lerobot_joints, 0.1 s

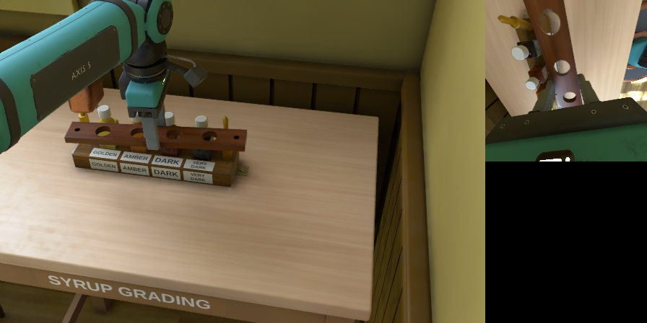R joints 10 -8 107 0 82 -106, 564 -87 134, 0 0 -100, -99 -10 0, 44. Camera -159 -390 761, 72 15 -67, 19 -98 -1
{"j1.pos": 9.7, "j2.pos": -8.2, "j3.pos": 106.6, "j4.pos": -0.3, "j5.pos": 81.6, "j6.pos": -105.5, "grip.pos": 40}

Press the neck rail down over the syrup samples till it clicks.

{"j1.pos": 6.8, "j2.pos": -4.3, "j3.pos": 99.5, "j4.pos": 0.2, "j5.pos": 84.4, "j6.pos": -98.7, "grip.pos": 30}
